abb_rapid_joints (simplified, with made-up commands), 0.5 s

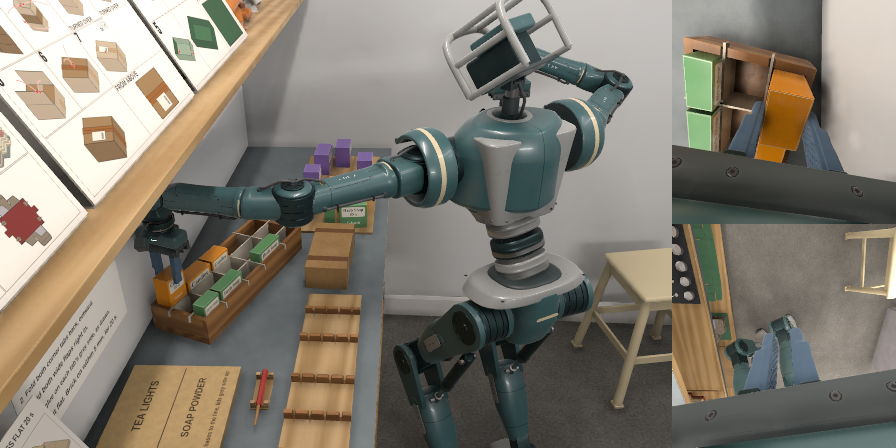R joints 99 64 -74 119 -75 109 73, 369 -274 250, 1 -1 -100, -27 -96 1, 15. L joints 90 98 -87 44 -92 92 -104, 186 795 131, 0 0 -100, 76 65 0, 39. Torso joints 332. Base. Camera -1084 934 943, 80 -35 -49, -42 -91 -3
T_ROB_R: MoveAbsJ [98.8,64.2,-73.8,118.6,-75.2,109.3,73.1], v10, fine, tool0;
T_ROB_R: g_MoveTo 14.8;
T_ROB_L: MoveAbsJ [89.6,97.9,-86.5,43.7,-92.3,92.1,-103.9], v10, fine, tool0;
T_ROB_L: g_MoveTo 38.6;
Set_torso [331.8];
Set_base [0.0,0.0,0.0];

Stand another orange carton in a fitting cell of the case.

T_ROB_L: MoveAbsJ [88.6,98.2,-89.6,44.1,-89.2,89.3,-103.7], v30, fine, tool0;
T_ROB_L: g_MoveTo 30.1;
